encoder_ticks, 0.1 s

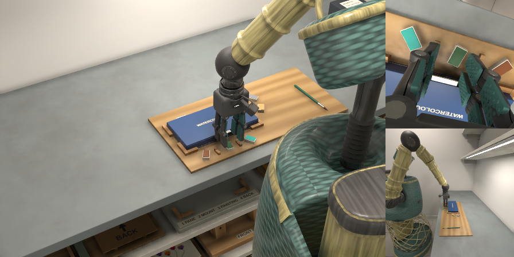R joints 152 -4 41 124 -28 -36 46, 500 94 808, 0 0 -100, -27 96 0, 40. Torso joints 419. Camera -638 466 1827, 75 -18 -64, -23 -97 -1
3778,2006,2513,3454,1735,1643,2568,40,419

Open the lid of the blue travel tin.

3780,2008,2513,3454,1735,1641,2568,37,419
